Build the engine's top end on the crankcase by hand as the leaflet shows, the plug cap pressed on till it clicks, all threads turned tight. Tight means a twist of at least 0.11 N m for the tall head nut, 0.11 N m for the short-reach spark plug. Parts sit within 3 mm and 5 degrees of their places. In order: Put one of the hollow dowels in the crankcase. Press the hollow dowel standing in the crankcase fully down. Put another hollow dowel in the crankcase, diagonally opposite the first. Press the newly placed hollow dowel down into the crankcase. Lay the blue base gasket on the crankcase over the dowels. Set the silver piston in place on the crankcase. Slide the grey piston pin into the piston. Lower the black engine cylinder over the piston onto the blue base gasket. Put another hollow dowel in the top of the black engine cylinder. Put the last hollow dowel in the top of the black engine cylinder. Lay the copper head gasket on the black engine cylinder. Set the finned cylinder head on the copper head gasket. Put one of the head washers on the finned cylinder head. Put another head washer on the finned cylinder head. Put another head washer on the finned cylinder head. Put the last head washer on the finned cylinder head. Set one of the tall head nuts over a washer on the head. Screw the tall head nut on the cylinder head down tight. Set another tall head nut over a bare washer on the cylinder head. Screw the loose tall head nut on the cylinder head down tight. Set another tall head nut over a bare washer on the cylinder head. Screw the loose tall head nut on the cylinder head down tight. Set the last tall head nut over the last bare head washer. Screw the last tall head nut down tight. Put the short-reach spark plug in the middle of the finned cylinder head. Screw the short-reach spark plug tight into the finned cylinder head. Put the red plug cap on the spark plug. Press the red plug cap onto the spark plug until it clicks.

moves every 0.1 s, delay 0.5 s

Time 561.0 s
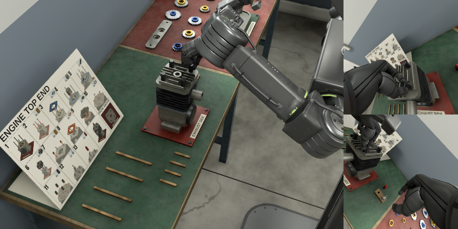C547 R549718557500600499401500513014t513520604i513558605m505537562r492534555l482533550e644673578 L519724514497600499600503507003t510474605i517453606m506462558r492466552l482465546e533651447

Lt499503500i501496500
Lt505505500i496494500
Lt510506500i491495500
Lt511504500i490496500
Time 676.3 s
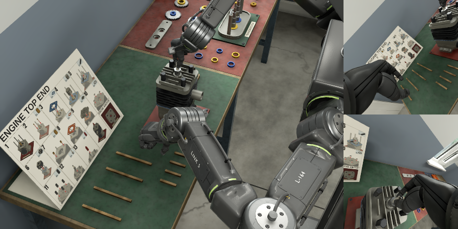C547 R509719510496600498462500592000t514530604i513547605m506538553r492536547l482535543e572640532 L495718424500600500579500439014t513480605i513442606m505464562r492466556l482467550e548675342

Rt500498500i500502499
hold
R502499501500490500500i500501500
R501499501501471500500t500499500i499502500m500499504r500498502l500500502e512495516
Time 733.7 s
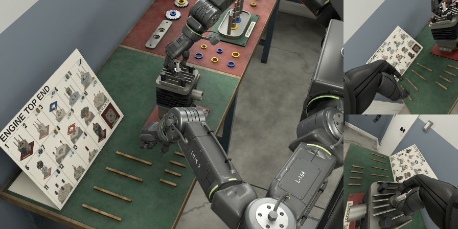C547 R509725509500600499410500457014t505525604i521551605m505553605r492536547l482535543e587655561 L495718424500600500579500439014t513480605i513442606m505464562r492466556l482467550e548675342

Rt503498501r500499504
R502500500l501499503
Rt501501500r500500502
Rr500500502
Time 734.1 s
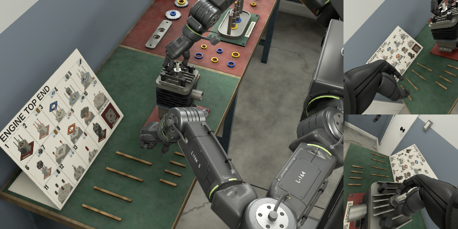C547 R509725509500600500410500457026t508519604i521557605m505559605r492535548l482535544e587655561 L495718424500600500579500439014t513480605i513442606m505464562r492466556l482467550e548675342

Rl500500501
Rr500500502l500500501
hold
R501497501
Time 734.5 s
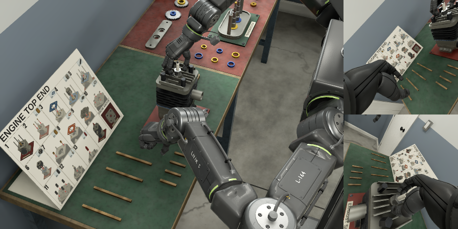C547 R509725509500600500410500457034t512515605i520562605m505562605r492534553l482533548e587655561 L495718424500600500579500439014t513480605i513442606m505464562r492466556l482467550e548675342

R501488501
R501477500e505490499
R501467500e507487499
R499464503e507488499
R488478514500502500500e500498499
R476497527500504500500
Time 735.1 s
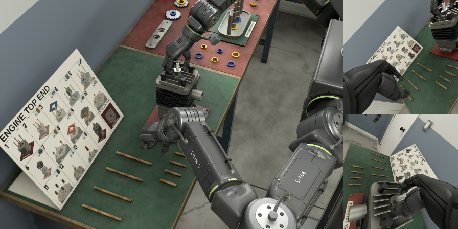C547 R509725509500600500410500457033t513516604i520562605m505562605r492534556l482532550e587655561 L495718424500600500579500439014t513480605i513442606m505464562r492466556l482467550e548675342

R467517539500506500500
R467529546500507500500
R478539549500508501500
R491545550501509501500e499525508
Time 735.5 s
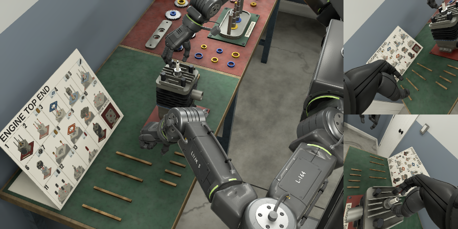C547 R509715510500600500410500457033t513516604i520562605m505562605r492534556l482533550e589651561 L495718424500600500579500439014t513480605i513442606m505464562r492466556l482467550e548675342

R505550548501509501500
R513552546501508501500
R517554545501508501500
R518555545500508500500e514533515
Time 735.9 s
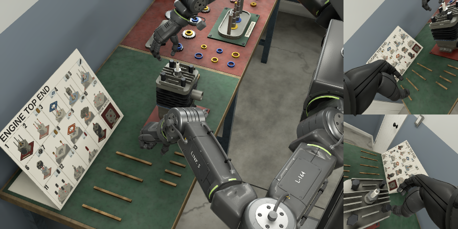C547 R498720522501600499407501463033t513516604i520562605m505562605r492534556l482533550e586657561 L495718424500600500579500439014t513480605i513442606m505464562r492466556l482467550e548675342

R519555545500508500500e515535514
R519554544500508500500e512534511
R518552542501507501500
R517549538501507500500
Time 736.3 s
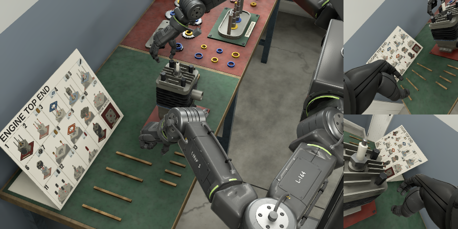C547 R499736537500600500404500472033t513516604i520562605m505562605r492534556l482533550e587665564 L495718424500600500579500439014t513480605i513442606m505464562r492466556l482467550e548675342

R513542528
R508533516
R504520507
R502510502
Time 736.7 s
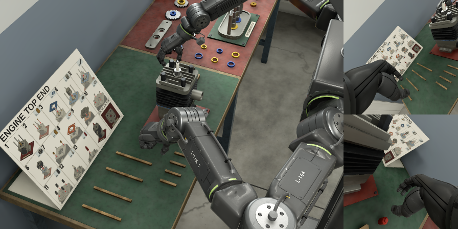C547 R504754552500600499402500481033t513516604i520562605m505562605r492534556l482533550e592676569 L495718424500600500579500439014t513480605i513442606m505464562r492466556l482467550e548675342

hold
hold
hold
hold
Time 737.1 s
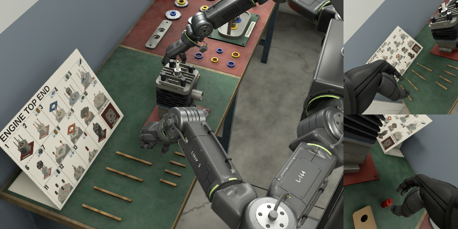C547 R507767560500600500401500486033t513516604i520562605m505562605r492534556l482533550e594685570 L495718424500600500579500439014t513480605i513442606m505464562r492466556l482467550e548675342

hold
hold
R501499499
hold
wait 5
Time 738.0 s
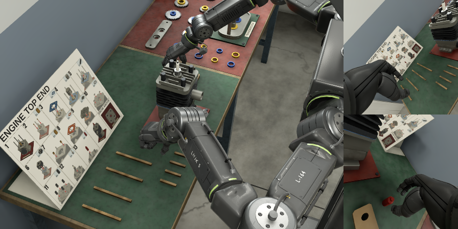C547 R508769561500600500401500486033t513516604i520562605m505562605r492534556l482533550e594686570 L495718424500600500579500439014t513480605i513442606m505464562r492466556l482467550e548675342

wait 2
R501504496500501501500
R502509492e497507498
R502514492e496511497
R502516495
R502516498
R502515499
hold
R501505499
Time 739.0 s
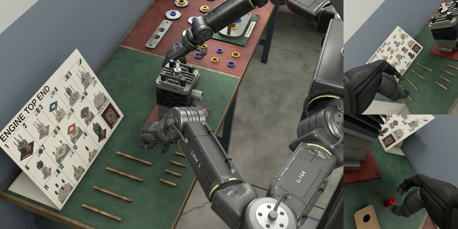C547 R508771560500600500401500487033t513516604i520562605m505562605r492534556l482533550e593687570 L495718424500600500579500439014t513480605i513442606m505464562r492466556l482467550e548675342

R501501500
hold
hold
hold
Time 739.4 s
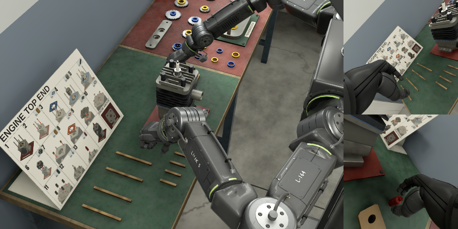C547 R508776559500600500401500487033t513516604i520562605m505562605r492534556l482533550e592690569 L495718424500600500579500439014t513480605i513442606m505464562r492466556l482467550e548675342

Rt500505500i500495500m500496500
hold
Rm500495500
Rt500504500i499495500m500495500
Rt500504500m500496500
Rt500504500i500495500m500495500
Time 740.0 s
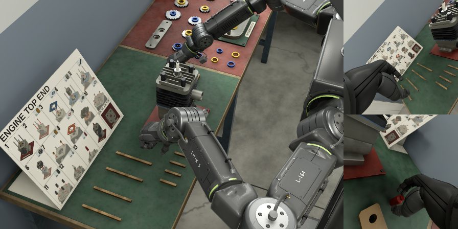C547 R508777559499600500401499487033t513516604i520562605m505562605r492534556l482533550e592691569 L495718424500600500579500439014t513480605i513442606m505464562r492466556l482467550e548675342

Rt500504500i500495500m500495500
Rt500504500i500495500m500495500
Rt500499500i500495500m500501500
Rm500501500
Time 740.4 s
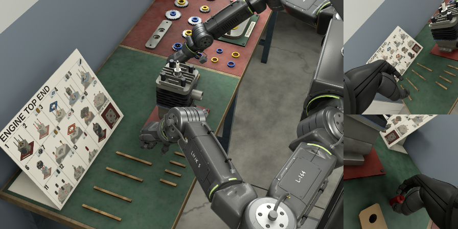C547 R508777559499600500401500487021t513522604i520555605m505556605r492534556l482533550e592691569 L495718424500600500579500439014t513480605i513442606m505464562r492466556l482467550e548675342

Rt500509498i499498499m500496499r500500499
Rt501516496i499497498m500493498r500500497l500500498
Rt501511497i499498498m500495498l501500498
Rt501511497i499496498m499494497
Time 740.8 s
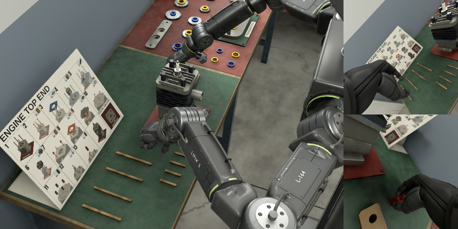C547 R508777559499600500401499487014t513524605i520551605m505552606r492534556l482533550e592691569 L495718424500600500579500439014t513480605i513442606m505464562r492466556l482467550e548675342

Rt501512496i499495498m499493497r500500498l501501498
Ri499494498r500500498
Rr500500498l500500498
Rr500500498l500500498
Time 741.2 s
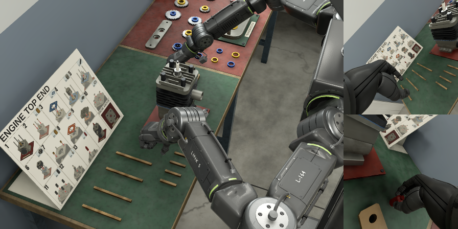C547 R508777559499600500401500487012t513526605i520549605m506552606r492534554l482533549e592691569 L495718424500600500579500439014t513480605i513442606m505464562r492466556l482467550e548675342

R501498499r500500498
R501490499
R501480499m500493497r500501498l500501498
R501470496
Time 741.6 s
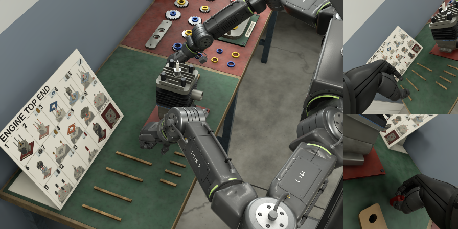C547 R508777559499600500401500487012t513526604i520549605m505552605r492534551l483533546e592691569 L495718424500600500579500439014t513480605i513442606m505464562r492466556l482467550e548675342

R502463490
R502455481
R502448473t501513496m500492497r499501499l500501500e505469503
R502442468t501515495i499494498e504467502
R502440465t501517495i499493498m500491496e503466500
